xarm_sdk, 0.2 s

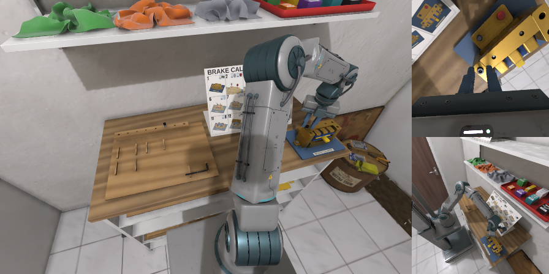R 376 -413 114, 0 0 -100, -62 -78 0, 22. Base. Head -15 49. Camera -1 129 610, 64 -17 -75, -26 -96 0
arm.set_servo_cartesian([375.6, -413.0, 114.2, 179.8, 0.0, -38.6])
arm.set_gripper_position(167)
base.move(0.0, 0.0, 0.0)
head.move(-15.2, 48.6)

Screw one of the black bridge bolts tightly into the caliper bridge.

arm.set_servo_cartesian([375.8, -412.2, 114.0, 179.8, 0.2, -12.1])
base.move(0.1, 0.1, 0.0)
head.move(-15.1, 48.6)
